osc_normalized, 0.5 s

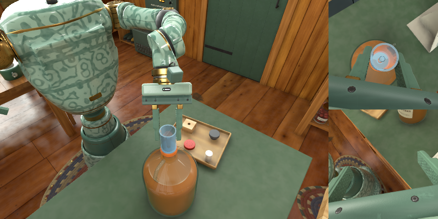R 361 -312 321, 27 71 -65, 92 -39 -4, 110. L 670 -8 308, 47 -43 -78, -68 -73 0, 39. Base. Camera 895 -192 662, -57 45 -68, 65 75 -5

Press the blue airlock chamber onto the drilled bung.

[-0.002, 0.000, 0.001, 0.000, 0.000, 0.000, -1.00, -0.012, -0.003, 0.052, -0.007, -0.022, -0.002, 0.31, 0.000, 0.000, 0.000]
